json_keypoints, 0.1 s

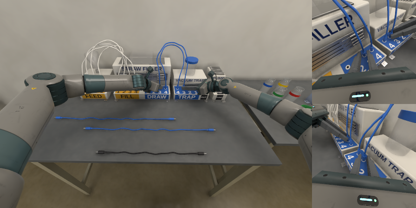R 840 -181 68, 55 72 -43, 79 -61 0, 22. L 837 -7 71, 69 -43 -58, -53 -85 0, 22. Base. Camera 141 0 570, 73 1 -69, 2 -100 0
{"right": {"points": [774.4, -266.9, 120.1, 823.9, -168.3, 68.5, 857.0, -193.8, 68.5]}, "left": {"points": [754.6, 45.0, 141.4, 825.8, -24.9, 71.4, 848.3, 11.2, 71.2]}, "base": [0.0, 0.0, 0.000]}

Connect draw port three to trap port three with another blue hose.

{"right": {"points": [773.5, -267.0, 119.2, 820.9, -166.8, 67.5, 857.9, -195.3, 67.4]}, "left": {"points": [753.7, 45.3, 140.5, 824.7, -24.4, 70.2, 847.2, 11.6, 70.0]}, "base": [-0.1, 0.0, 0.000]}
